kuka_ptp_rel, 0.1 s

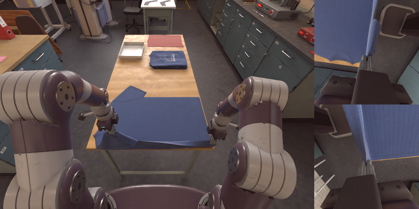R joints 16 24 33 96 -4 34 -103, 387 -292 875, -14 0 -99, 99 0 -14, 5. L joints 4 7 23 112 0 37 -95, 384 213 982, 0 0 -100, -100 1 0, 5. Torso joints 698. Base. Head 0 48. Camera 21 0 1573, 67 0 -74, 0 -100 0

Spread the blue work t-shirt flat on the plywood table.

R: PTP_REL {A1 -0.26, A2 0.59, A3 1.36, A4 -2.46, A5 -0.07, A6 0.91, A7 0.27}
R: GRIP(6.7)
L: PTP_REL {A1 -0.19, A2 3.92, A3 -1.55, A4 -2.76, A5 0.01, A6 0.39, A7 0.18}
L: GRIP(6.9)
SET_torso({t1 3.9})
